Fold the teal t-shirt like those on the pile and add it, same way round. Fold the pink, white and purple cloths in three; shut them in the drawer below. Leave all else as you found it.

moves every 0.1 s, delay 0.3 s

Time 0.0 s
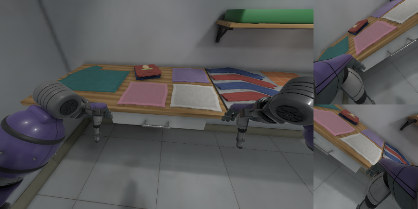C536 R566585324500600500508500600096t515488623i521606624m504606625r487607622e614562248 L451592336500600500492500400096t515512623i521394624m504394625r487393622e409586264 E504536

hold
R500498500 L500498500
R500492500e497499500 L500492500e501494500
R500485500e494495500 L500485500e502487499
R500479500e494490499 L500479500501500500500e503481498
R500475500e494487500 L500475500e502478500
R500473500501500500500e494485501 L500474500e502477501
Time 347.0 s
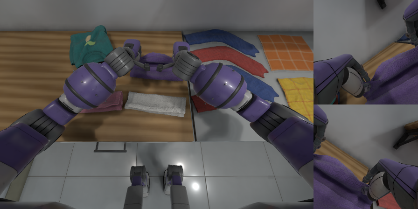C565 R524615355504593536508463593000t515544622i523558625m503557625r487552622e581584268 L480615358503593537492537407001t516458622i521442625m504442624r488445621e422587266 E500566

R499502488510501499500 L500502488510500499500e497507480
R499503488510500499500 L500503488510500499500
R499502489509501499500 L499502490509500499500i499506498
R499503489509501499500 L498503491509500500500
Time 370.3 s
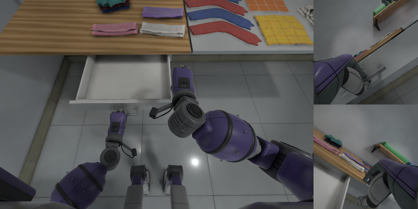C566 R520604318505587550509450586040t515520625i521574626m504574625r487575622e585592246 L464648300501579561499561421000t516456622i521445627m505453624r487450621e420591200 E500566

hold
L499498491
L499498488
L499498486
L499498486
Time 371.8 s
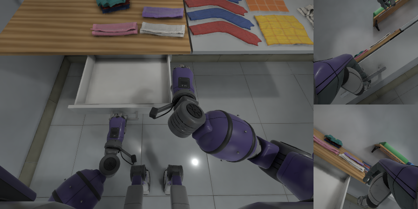C566 R520604318505587550509450586040t515520625i521574626m504574625r487575622e585592246 L464648295501579561499561421000t516456622i521445627m505453624r487450621e419589196 E500566

hold
L499498488
L499498483
L499498483
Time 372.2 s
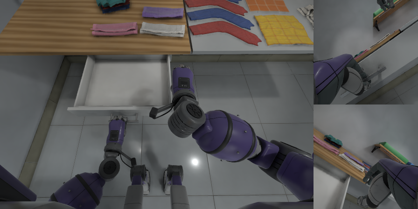C566 R520604318505587550509450586040t515520625i521574626m504574625r487575622e585592246 L464648292501579561499561421000t516456622i521445627m505453624r487450621e418588195 E500566

hold
L500497485
hold
L500497487
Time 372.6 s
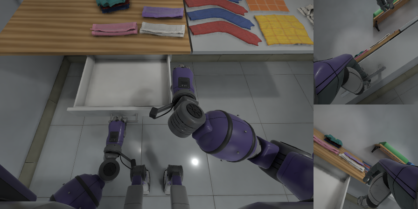C566 R520605318505587550509450586040t515520625i521574626m504574625r487575622e584592245 L464648291501579562499562421000t517454622i521442628m505451625r487447622e418588194 E500566

L499497493
L499497500t501483492i498520493m500506497r501505498
L499497501t500494497i500507498m500502499r500501500
Lt500499500i501498501m500498501r500498501
Lt500500499i501497501m500497501r500497500
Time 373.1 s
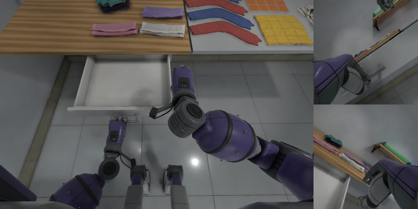C566 R520604318505587550509450586040t515520625i521574626m504574625r487575622e584592246 L464648292501579561499561421000t517454622i521443627m505452624r487448622e418588195 E500566

Lt500500499i500497500m500497500r500496500
Lt500501499i499496500m500497500r500497500
Lt499505500i499498498m500492500r500493500
Lt499510501i499493497m500490500r500492499
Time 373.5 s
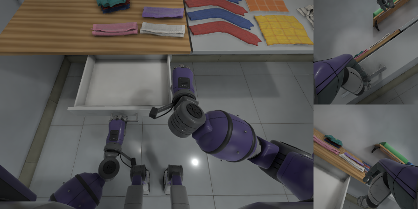C565 R520604318505587550509450586040t515520625i521574626m504574625r487575622e585593246 L464648293501579561499561421000t517458623i522439628m504450625r487446622e418588196 E500566

Lt498512501i500493498r500494499
Lt499506501i500499499r500498500
Lt500504501i501500500m500495501r500497500
Lt500506501i500497500m500492501r500493500
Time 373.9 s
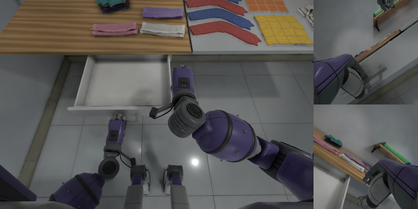C565 R520604318505586550509450586040t515520625i521574626m504574625r487575622e585593246 L463648293501579562499562421012t516465623i520436626m504441625r487438622e418588196 E500566

hold
Li500497500
hold
hold
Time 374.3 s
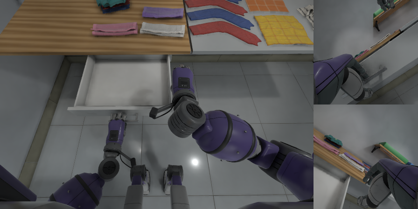C565 R520604318505587550509450586040t515520625i521574626m504574625r487575622e585593246 L463648293501579562499562421025t515473624i521433626m504433626r487433622e418588196 E500566

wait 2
L500498497499500500500
L500496494498500500500
L500494492498500500500
L500493492498500500500
L500492493497500500500
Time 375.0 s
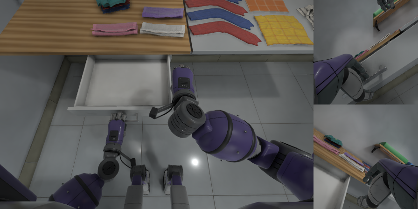C565 R520604318505587550509450586040t515520625i521574626m504574625r487575622e585593246 L463647292501579561499561421029t515476625i521431626m504431626r487430622e418588195 E500566

L500491494496500500500
L500489496497500500500
L500488497496500500500
L500486500492500500500
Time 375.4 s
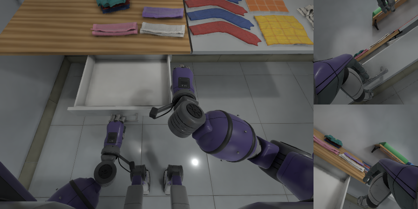C565 R520604318505587550509450586040t515520625i521574626m504574625r487575622e585593246 L464644289501582558499558418029t515476625i521431626m504431626r487430622e417585192 E500566

L500485504487500500500
L502482507485500500500
L503481508484500500500
L504480510483500500500
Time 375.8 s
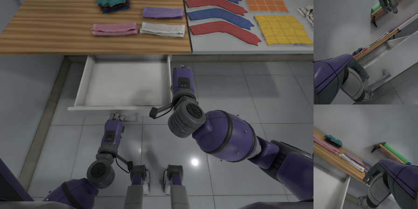C565 R520604318505586550509450586040t515520625i521574626m504574625r487575622e585593246 L463639288501587550500550413030t515476625i521431626m504431626r487430622e416583190 E500566

L505480511483500500500
L505481512482501500500
L506481513483501500500t500501500i500499500m500498500r500499500
L506481515488501500500
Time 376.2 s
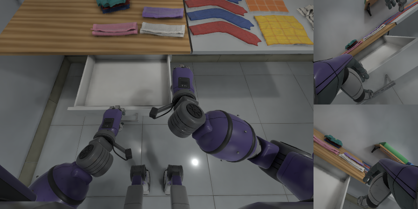C565 R520604318505586550509450586040t515520625i521574626m504574625r487575622e585593246 L465632291500596529500529404030t515476625i521431626m504431626r487430622e410585199 E500566

L506481517493500500500i500499500e508513535
L506483521496500500500t500502500i500498500m500498500r500498500e510511534
L507483525497500500500e513511535
L507483527497500500500t500503500i500497500m500498500r500497500e515509536
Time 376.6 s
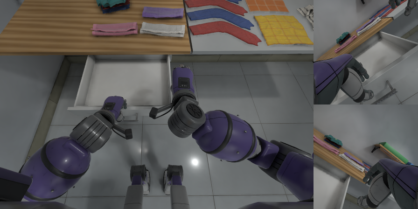C565 R520604318505587550509450586040t515520625i521574626m504574625r487575622e585593246 L467624295500600509498509400031t515476625i521430626m504430626r487429622e411591214 E500566

L506485527t500502500i500499500r500499500
L506485527501500500500t500503500i500497500m500497500r500497500
L505487526504500500500t500502500i500499500m500499500r500499500
L505488524506501500500t500503500i500497500m500497500r500497500
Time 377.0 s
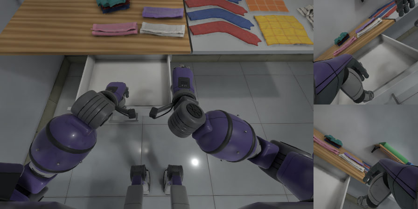C565 R520604318505586550509450586040t515520625i521574626m504574625r487575622e584593246 L470617305500600504498504400036t515479624i521428626m504427626r487427622e416595229 E500566

L505489524506501500500t500502500i500499500m500499500r500499500
L505490523505500500500t500503500i500497500m500497500r500497500
L504491523505500499500t500501500i500499500m500499500r500499500
L503492521505501500500t500504500i500496500m500497500r500496500
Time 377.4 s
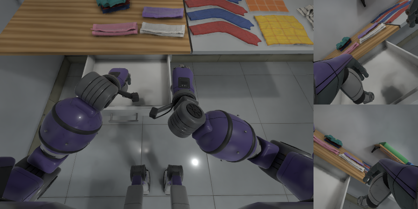C565 R520604318505587550509450586040t515520625i521574626m504574625r487575622e585593246 L472611316500600510498510401041t515481624i521425626m504425626r487424622e421596239 E500566

L503493518504501500500
L502496511
L501498505
hold
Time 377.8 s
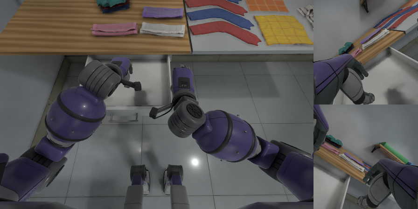C565 R520604318505587550509450586040t515520625i521574626m504574625r487575622e585593246 L474608326500599516497516401047t514484624i521422626m504422626r487421622e424596245 E500566

hold
B501500500
B507499500
B519498500
B533497500
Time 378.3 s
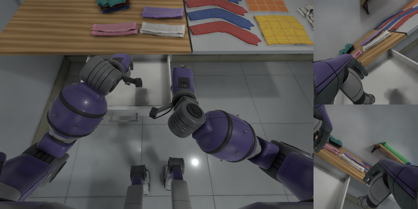C565 R520604318505587550509450586040t515520625i521574626m504574625r487575622e585593246 L474607328500599517497517402050t514486624i521421626m504421626r487420622e425596248 E500566

L500502503 B545496500
B555495501
B561494501
B563493501
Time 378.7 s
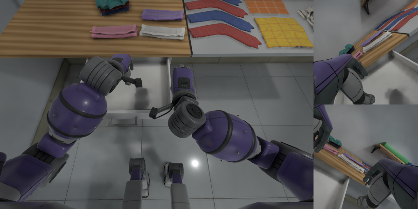C565 R520604318505586550509450586040t515520625i521574626m504574625r487575622e585593247 L474606328501598518497518402050t514486624i521421626m504421626r487420622e424596248 E500566

B566493500
B562494500
B556495500
B547496501
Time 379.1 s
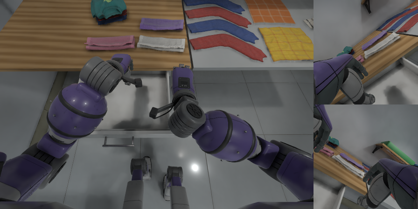C565 R520604318506586550509450586040t515520625i521574626m504574625r487575622e585593247 L474607328501598517497517402050t514486624i521421626m504421626r487420622e425596248 E500566

B536496501
B523497500
B510499500
hold
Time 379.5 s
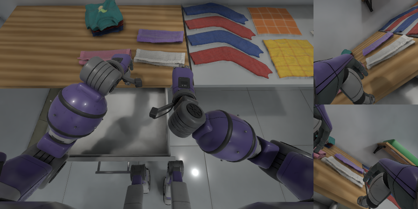C566 R520604318505587550509450586040t515520625i521574626m504574625r487575622e585592246 L474607328500599517497517402050t514486624i521421626m504421626r487420622e424596247 E500566

hold
hold
hold
hold
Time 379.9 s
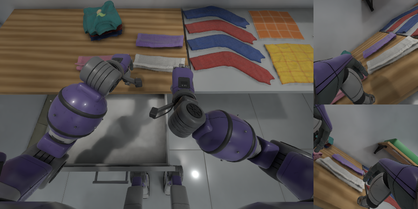C565 R520604318505587550509450586040t515520625i521574626m504574625r487575622e585593246 L474607328500599517497517402050t514486624i521421626m504421626r487420622e424596247 E500566

hold
hold
R501500507499500500500t500499500 L501500506
R502501515498500500500i500501500m500501500r500501500 L502500513
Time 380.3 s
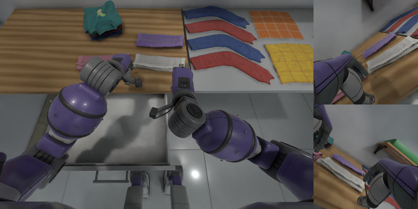C565 R520604318505587550509450586040t515520625i521574626m504574625r487575622e585593246 L474607328500599517497517402050t514486624i521421626m504421626r487420622e424596247 E500566

R502501521498500500500t500499500 L503500519501501500500
R502501523497500501500t500498500i500501500m500502500r500501500 L504501521
R503501525497500501500i500501500m500501500 L504500522
R503501528497499500500i500501500m500501500r500501500e499493518 L504500524501500500500m500499500
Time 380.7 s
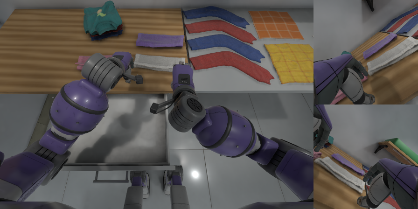C565 R521605322506587548509451587041t515519625i521575626m504575625r487576622e584592248 L475607331500599517497517402050t514486624i521421626m504421626r487420622e425596249 E500566

R504501530496499500500e499492520 L504501527502501500500
R504501531496500500500t500499500i500501500m500501500r500502500e497492520 L504501528
R504501533496500501500r500501500 L504501529
R504501535496499501500t500498500i500502500m500501500r500501500 L505500530501501499500
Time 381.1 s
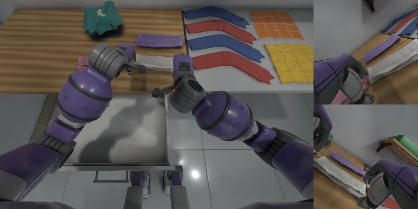C565 R522605333505590544509455589044t515517625i521576626m504576625r487576622e583590254 L477607341501598519496519402051t514486624i521421626m504421626r487420622e429595256 E500566

R504502535496499501500m500501500 L505501531502501499500
R504502534496500500500m500501500r500501500 L505500531502501500500
R504501534496500500500m500501500 L505500530
R504501534496500501500t500499500i500501500m500501500r500502500e493488522 L505500530502501500500t501501500i500499500r500499500
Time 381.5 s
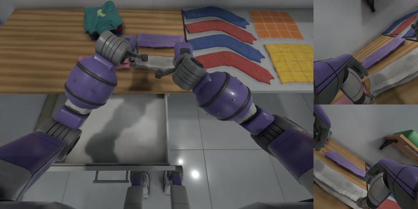C565 R524606347504592538509461592046t515516625i521577626m504577625r487578622e582587262 L478607353501598520494520402051t514486624i521421626m504420626r487420622e432592263 E500566

R504501533496500501500m500501500 L504501529
R504501532496499500500t500499500i500501500m500501500 L504501529
R503501531497499500500m500501500 L504500528501501500500e508487518
R504501529497500500500t501498500i500501500m500501500r500501500 L504500525502501500500m500499500e503486518
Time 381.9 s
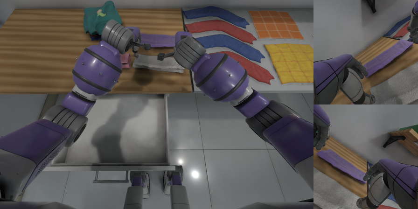C565 R525607361503594533509467594048t515515625i521578626m504579625r487579622e578583271 L481608366501598522493522403051t515487624i521420626m504420626r487420622e437589271 E500566

R503501526497500501500m500501500 L504500523e504486516
R503501524497500501500i500502500m500501500r500501500 L503501521
R502501521498500500500t500499500m500501500 L503500519501501499500
R502501517498500500500 L503500515
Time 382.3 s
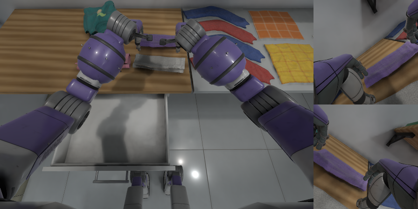C565 R527607373503596527509473596051t515514625i521579626m504580625r487580622e574578279 L483608377501597523492523403052t515487624i521420626m504420626r487419622e441583279 E500566

R501500510 L502500509501500500500
hold
L500500500
hold
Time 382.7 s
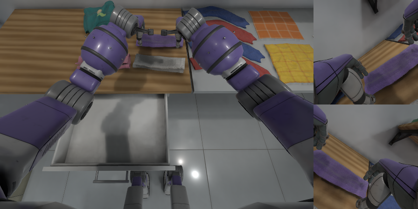C565 R528608381502597524509476597053t515513625i521581626m504581625r487581622e569574284 L484608385502597524491524403053t515487624i521420626m504419626r487419622e444579284 E500566

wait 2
R500502503t500503500i499498500m500499500r500499500 L500502502499500500500
R500504506t500508499i499496499m500498499r500498500 L500504505t500499500i500501500m500501500r501501500
R500505509499499500500t500502500i500499500m500499500 L501505507499500500500
R501506509498499500500t500508499i500495500m500497500r500498500 L501506508498500500500r500502500
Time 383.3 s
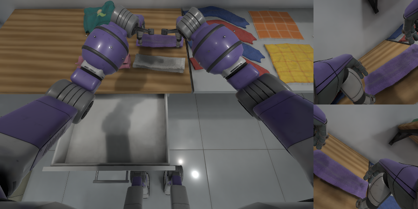C565 R528608382502597524509476597053t515513625i521581626m504581625r487581622e569574285 L484608385502597524492524403053t515487624i521420626m504419626r487419622e444578285 E500566

R501507509t500499500i500499500m500498500 L501507508497499500500t500495499i500503499m500502499r500501500
R501509509498500500500t500503500i500498500m500499500r500498500 L501508508t500498500i500502500r500501500
R500509508498499500500t500498500m500498500 L501509507498499500500t500496500i500503500m500502500r500501500
R500509507498499500500i500498500r500497500 L500510505497500501500t500501500i499500500m499500500
